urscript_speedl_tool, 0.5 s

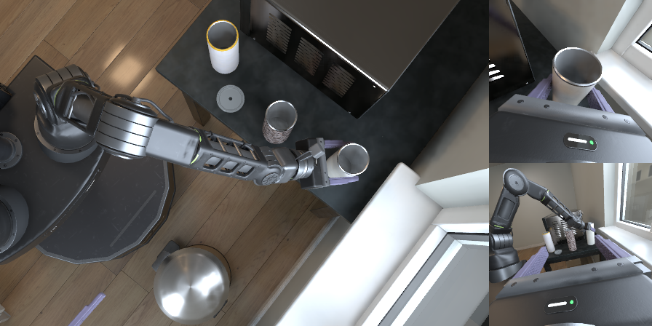R -246 1193 -185, 65 7 76, 76 -3 -65, 110. L 257 1357 155, 82 57 10, 12 1 -99, 72. Camera 1507, 0 99 11, 100 0 0

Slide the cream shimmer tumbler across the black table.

speedl(in_tool([0.000, -0.001, -0.001, 0.00, 0.00, 0.00]), a=5) # right
rq_move(0) # right
speedl(in_tool([-0.073, 0.013, -0.069, -0.06, 0.00, 0.04]), a=5) # left
rq_move(111) # left
